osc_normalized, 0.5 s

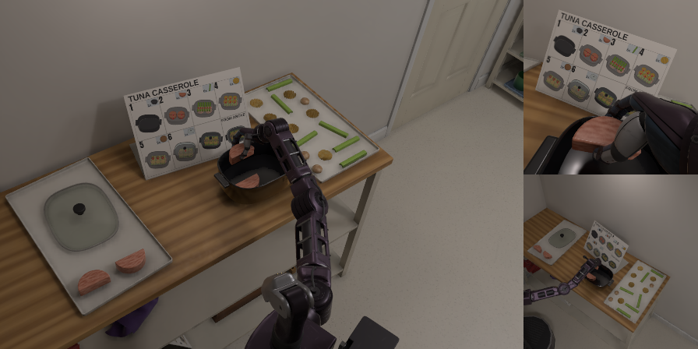R 589 -520 143, 21 35 -91, 86 -51 0, 42, tips 11 6 104, 20 59 105, 5 62 105, -9 36 47, -18 35 43. Base. Camera -148 472 1398, 36 -56 -74, -80 -60 6

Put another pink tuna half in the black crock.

[-0.014, -0.011, -0.422, 0.000, -0.002, -0.027, 0.32, 0.010, 0.005, 0.000, 0.000, 0.000, 0.000, 0.000, 0.000, 0.000, 0.000, 0.000, 0.000, 0.000, 0.000, 0.000, 0.000, 0.000, 0.000]
